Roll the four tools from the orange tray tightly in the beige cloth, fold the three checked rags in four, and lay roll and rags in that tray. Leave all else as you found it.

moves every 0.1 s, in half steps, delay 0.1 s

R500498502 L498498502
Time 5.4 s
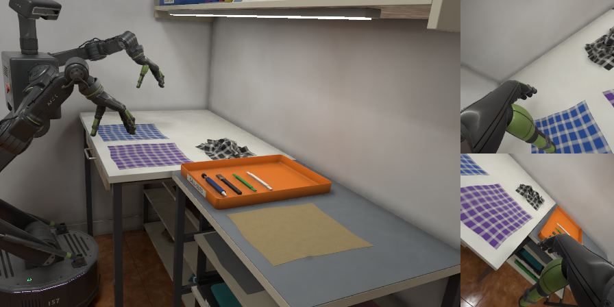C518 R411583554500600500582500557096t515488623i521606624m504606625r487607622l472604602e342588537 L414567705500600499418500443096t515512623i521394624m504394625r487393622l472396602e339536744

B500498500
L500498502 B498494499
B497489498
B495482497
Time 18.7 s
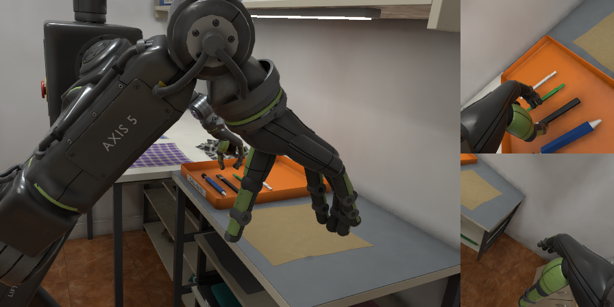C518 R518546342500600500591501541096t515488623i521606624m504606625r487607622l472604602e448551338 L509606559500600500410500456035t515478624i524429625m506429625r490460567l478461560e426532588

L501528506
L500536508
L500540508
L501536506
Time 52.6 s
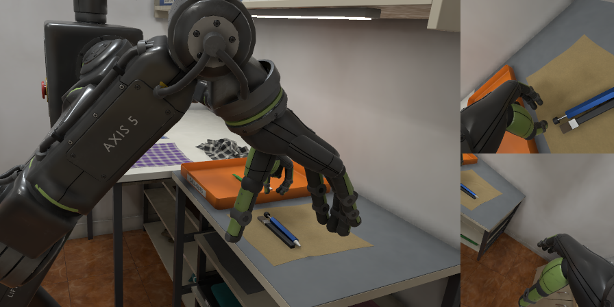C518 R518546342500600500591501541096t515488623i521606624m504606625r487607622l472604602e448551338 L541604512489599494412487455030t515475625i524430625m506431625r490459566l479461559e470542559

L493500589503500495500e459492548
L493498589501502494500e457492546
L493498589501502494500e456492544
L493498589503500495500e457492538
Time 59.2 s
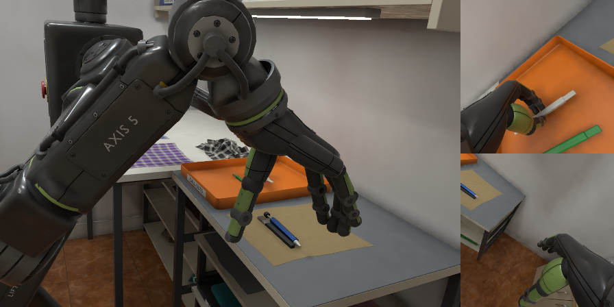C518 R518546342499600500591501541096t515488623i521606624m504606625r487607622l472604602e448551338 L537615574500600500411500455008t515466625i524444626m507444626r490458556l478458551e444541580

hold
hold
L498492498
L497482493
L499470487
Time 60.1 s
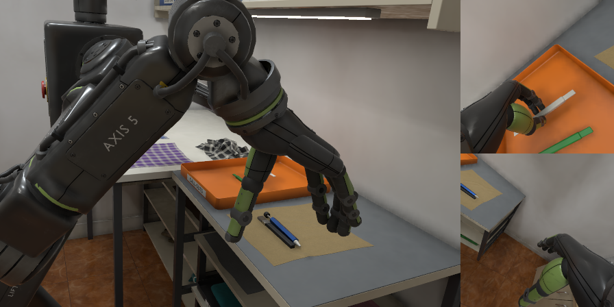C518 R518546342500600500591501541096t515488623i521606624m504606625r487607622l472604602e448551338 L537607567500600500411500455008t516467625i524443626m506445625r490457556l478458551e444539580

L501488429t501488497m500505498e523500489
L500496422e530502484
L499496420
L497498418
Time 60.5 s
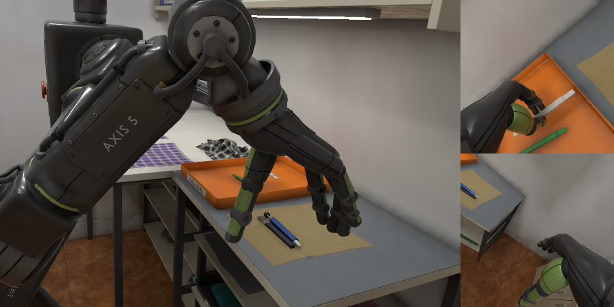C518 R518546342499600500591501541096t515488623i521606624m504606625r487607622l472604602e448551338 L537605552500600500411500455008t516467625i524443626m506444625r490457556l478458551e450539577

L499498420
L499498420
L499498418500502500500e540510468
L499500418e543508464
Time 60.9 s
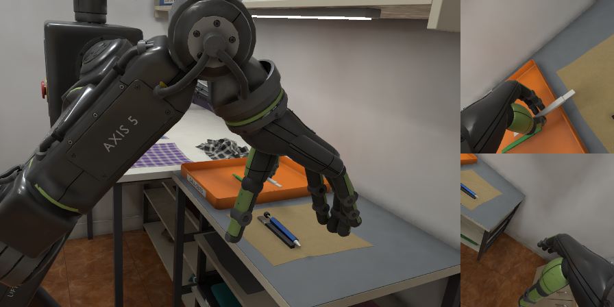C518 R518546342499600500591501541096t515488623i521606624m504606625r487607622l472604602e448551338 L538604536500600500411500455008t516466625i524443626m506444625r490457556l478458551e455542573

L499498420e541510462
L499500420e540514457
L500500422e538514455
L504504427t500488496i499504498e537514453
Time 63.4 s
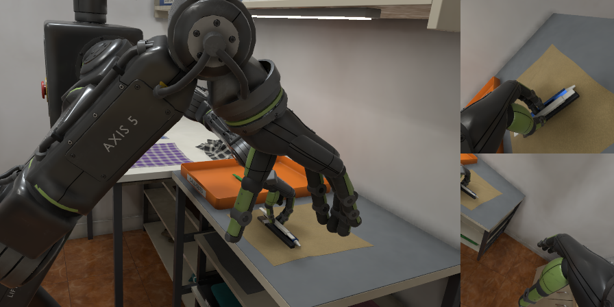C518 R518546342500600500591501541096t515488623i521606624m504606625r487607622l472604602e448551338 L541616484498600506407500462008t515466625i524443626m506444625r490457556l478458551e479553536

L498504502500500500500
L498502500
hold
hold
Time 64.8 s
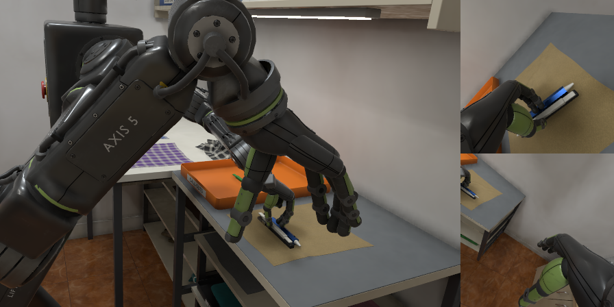C518 R518546342500600500591501541096t515488623i521606624m504606625r487607622l472604602e448551338 L541618484498600506407500462024t515474625i524436625m506435626r490458557l479459552e479553536

Lt500499500r500501503
Lr500500502l500500503
hold
Lr500500502l501500502
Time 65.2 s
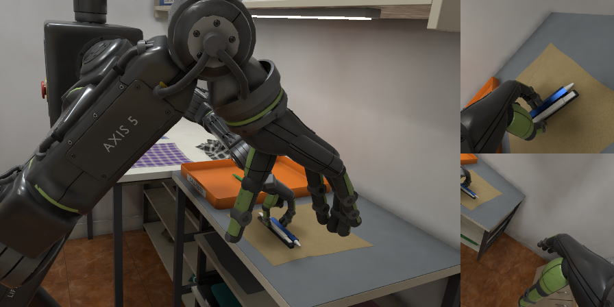C518 R518546342500600500591501541096t515488623i521606624m504606625r487607622l472604602e448551338 L541618484498600506407500462029t515475624i524431625m506432625r490459562l478461557e479553536

Lr500500502
L498494502r500500502l500500502
L498490502r500500502
L499484504498498500500
L497478505496498499500r500501501
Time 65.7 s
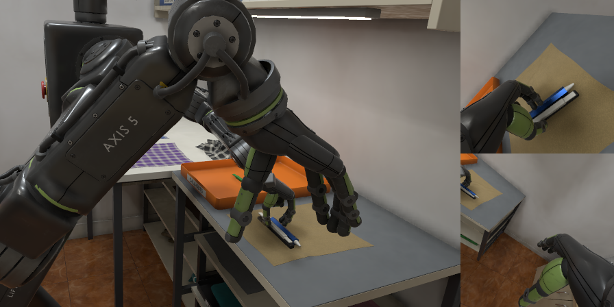C518 R518546342500600500591501541096t515488623i521606624m504606625r487607622l472604602e448551338 L541617484498600506407500462029t515475624i524431626m506432625r490459565l478461559e479553536

L496474507496498499500r500501501
L497472505
L499478504498498500500
L500486502
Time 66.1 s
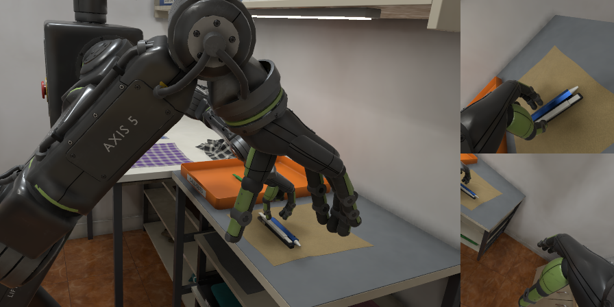C518 R518546342500600500591501541096t515488623i521606624m504606625r487607622l472604602e448551338 L541611485498600504408500461029t515475624i524431626m506432625r490460566l478461559e479551539

L498492502
hold
hold
hold
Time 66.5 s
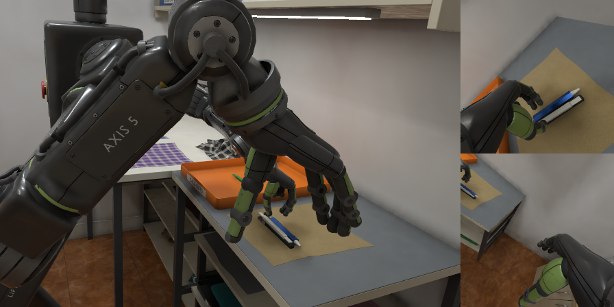C518 R518546342500600500591501541096t515488623i521606624m504606625r487607622l472604602e448551338 L541610485498600503408500461029t515475624i524431626m506432625r490460566l478461559e479551539

L495494513498498498500
L490488528
L483480550496498499500e484486548
L478474565496496499500e476478562
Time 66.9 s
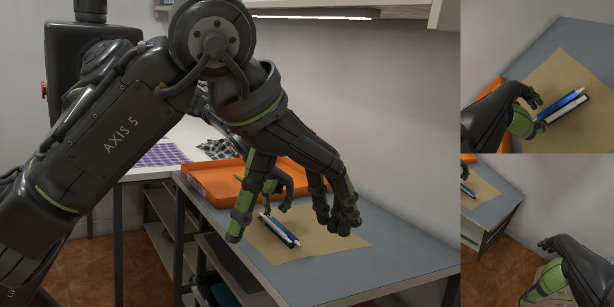C518 R518547342499600500591501541096t515488623i521606624m504606625r487607622l472604602e448551338 L539608490499600502409500459029t515475624i524431626m506432625r490460566l478461559e476549545

L477474579496496499500
L477480585496496499500
L479488589
L481496590
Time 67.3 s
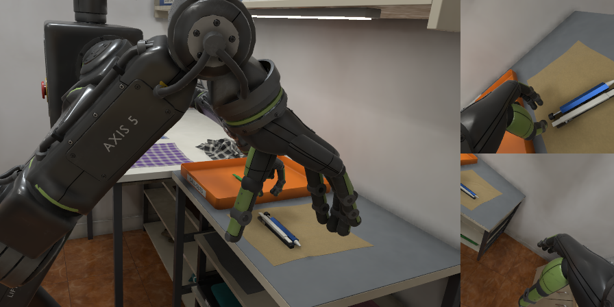C518 R518546343500600500591501541096t515488623i521606624m504606625r487607622l472604602e448551338 L535604508500600500410500457029t515475624i524431626m506432625r490460566l478461559e467546560

L482498592500498500500e451482557
L482500592e450480553
L481498590e446482550
L480500592e445484545
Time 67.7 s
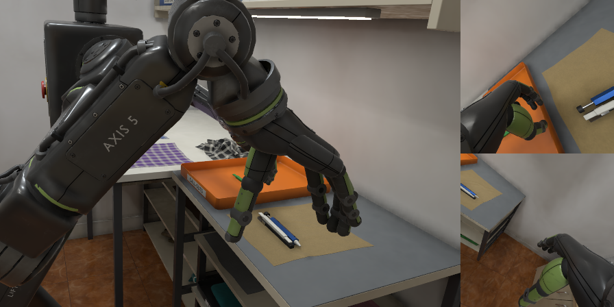C518 R518546342500600500591501541096t515488623i521606624m504606625r487607622l472604602e448551338 L532604525500600500410500456029t515475624i524431626m506432625r490460566l478461559e459544570

L480498592500498500500e444484541
L480498592e445484535
L482500590e449486530
L483504586e451486526
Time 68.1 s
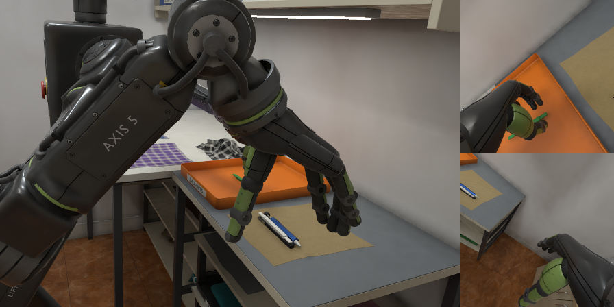C518 R518546342500600500591501541096t515488623i521606624m504606625r487607622l472604602e448551338 L528604547500600500411500455029t515475624i524431626m506432625r490460566l478461559e443539580

L483514578e457494519
L483522568500498500500e466498513
L486530554
L488534545
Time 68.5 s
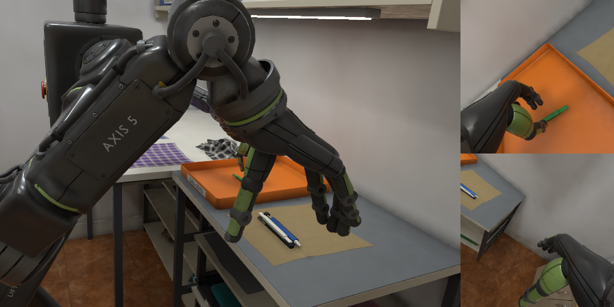C518 R518546342500600500591501541096t515488623i521606624m504606625r487607622l472604602e448551338 L524609562500600500411500455029t515475624i524431626m506432625r490460566l478461559e436538584

L491530531
L493518521
L496508509
hold
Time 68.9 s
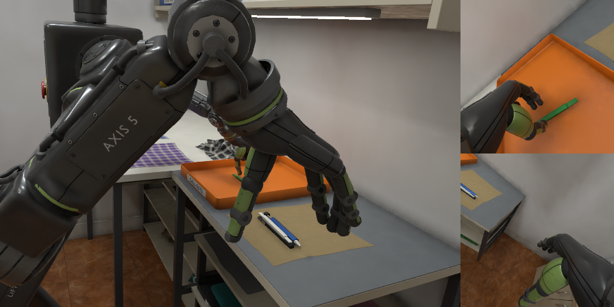C518 R518546342500600500591501541096t515488623i521606624m504606625r487607622l472604602e448551338 L523613567500600500411500455029t515475624i524431626m506432625r490460566l478461559e434540584

hold
hold
hold
L500502502
L500506502
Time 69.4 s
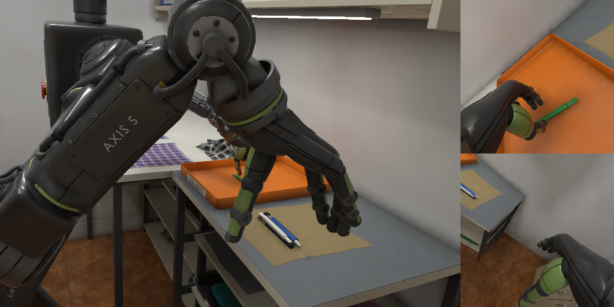C518 R518546342500600500591501541096t515488623i521606624m504606625r487607622l472604602e448551338 L523613567500600500411500455029t515475624i524431626m506432625r490460566l478461559e434540584

L498510502
L498514502
L500518502
L500520502
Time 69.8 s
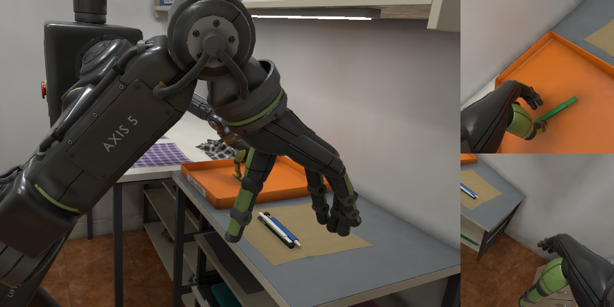C518 R518546342500600500591501541096t515488623i521606624m504606625r487607622l472604602e448551338 L523617567500600500411500455029t515475624i524431626m506432625r490460566l478461559e434542583

L498520502
L498518502
L500512500
L500506500
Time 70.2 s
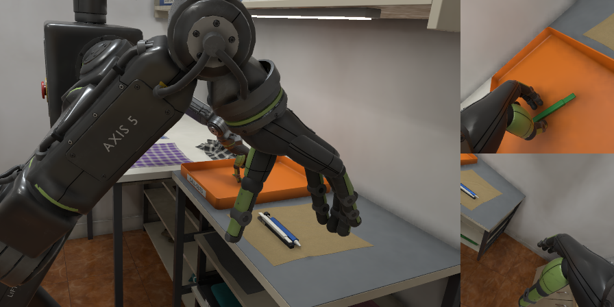C518 R518546342500600500591501541096t515488623i521606624m504606625r487607622l472604602e448551338 L523620567500600500411500455029t515475624i524431626m506432625r490460566l478461559e435543583

L500502502
hold
L498500502
hold
Lt501500500
hold
Lt500495500i500506500m501505500
hold
Lt500495500m500505500
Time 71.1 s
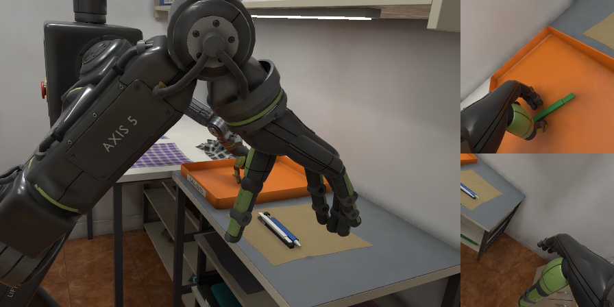C518 R518546342500600500591501541096t515488623i521606624m504606625r487607622l472604602e448551338 L524621567500600500411500455025t515473624i524434626m506434626r490460566l478461559e435544582

Lt500495500i500506500m500506500
Li500506500m500506500
Lt500495500i500506500m500506500
Lt500495500i499506500m500506500
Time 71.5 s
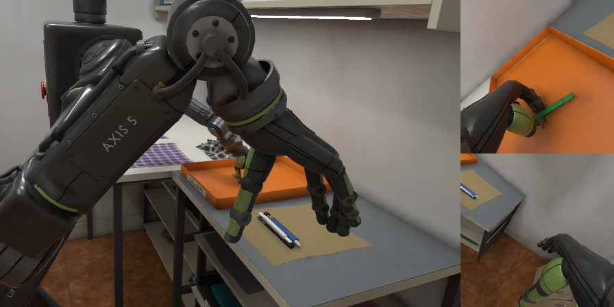C518 R518546342500600500591500541096t515488623i521606624m504606625r487607622l472604602e448551338 L523621567500600500411500455012t515468625i524441626m507441626r490460566l478461559e435544582

Lt500495500i499506500m500506500
Lt500497499i499502499m500502499
Lt501492497i499503498m499502498r500499499l501500499
Lt501487496i499504498m499504497r500500497l501500497
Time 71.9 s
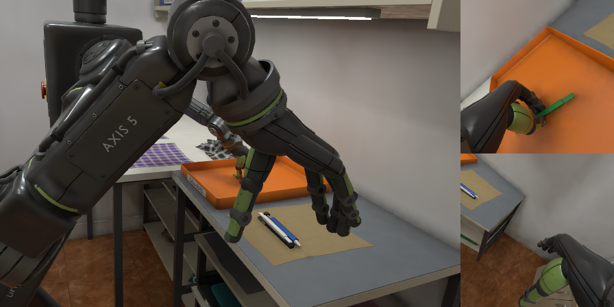C518 R518546342500600500591501541096t515488623i521606624m504606625r487607622l472604602e448551338 L524621567500600500411500455009t515468625i524444626m507444626r490460566l478461559e435544582

Li499505498
Li499506498m500505498r500500497
Lr500500497l501499498
Ll501499498
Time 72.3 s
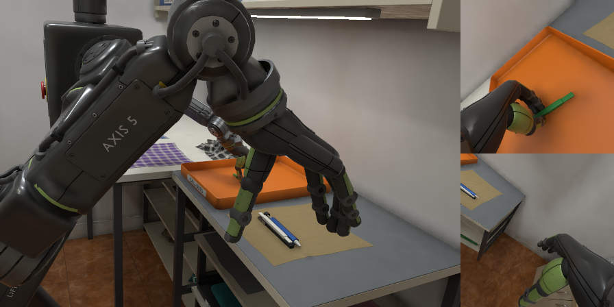C518 R518546342500600500591501541096t515488623i521606624m504606625r487607622l472604602e448551338 L523621567500600500411500455008t515466625i524443626m506443626r490460563l479461557e435544582

Lr500500497l500499498
hold
Lr500500497l500500498
hold
Lr499499498l500499498
hold
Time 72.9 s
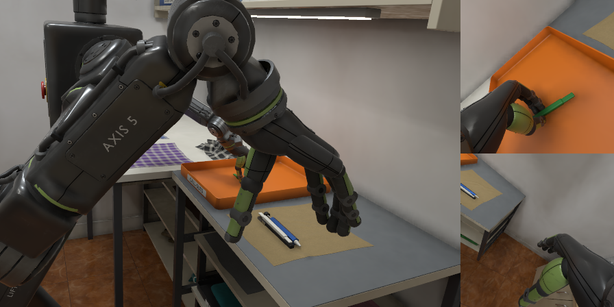C518 R518546342500600500591501541096t515488623i521606624m504606625r487607622l472604602e448551338 L523621567500600500411500455008t515466625i524443626m506443626r491460558l479460553e435544582

hold
L498498502r500499499l500499499
L498494502
L500490502
L500484500r500498499
L500478500
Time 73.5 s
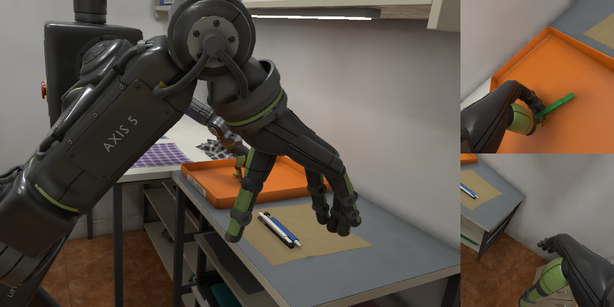C518 R518546342500600500591501541096t515488623i521606624m504606625r487607622l472604602e448551338 L523620567500600500411500455008t515466625i524443626m506443626r490459557l478458551e435543583

L500474498
L499468494e503480505
L500460490
L503454484
